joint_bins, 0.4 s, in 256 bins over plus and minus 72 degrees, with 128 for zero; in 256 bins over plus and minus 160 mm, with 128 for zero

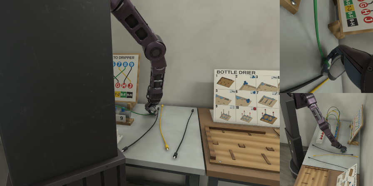R joints 4 53 -60 45 -88 -17 143, 295 -529 2, 4 -43 -90, 100 10 -1, 2, tips 14 28 90, 15 48 92, 5 37 53, -8 35 48, -18 34 43. Torso joints 896. Base. Camera -544 36 420, 84 -47 -27, -50 -87 -1

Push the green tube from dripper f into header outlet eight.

111 127 166 139 126 141 109 0 128 128 128 128 128 128 128 128 128 128 128 128 128 128 128 129 128 128 128
